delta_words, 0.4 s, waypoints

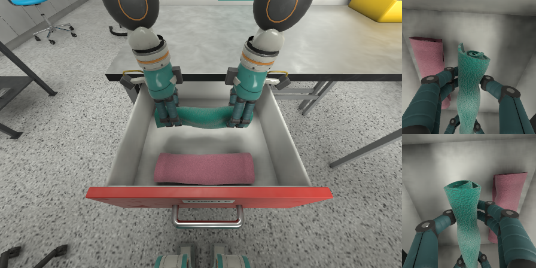R 86 288 251, -10 100 -2, 0 -2 -100, 22, tips 0 -22 145, 12 17 146, -12 18 147. L -68 287 252, 11 99 -3, 0 3 100, 18, tips 0 20 146, 12 -16 147, -12 -16 147. Base. Head 0 56. Camera 1027, 0 83 56, 100 0 0

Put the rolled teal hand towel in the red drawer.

R down 59 near 13 tipnear 4 close 2t500501500i500499499m500499500 L down 59 near 12 tipnear 4 close 2t500499500i500501500m500501500 B500500500 E501500
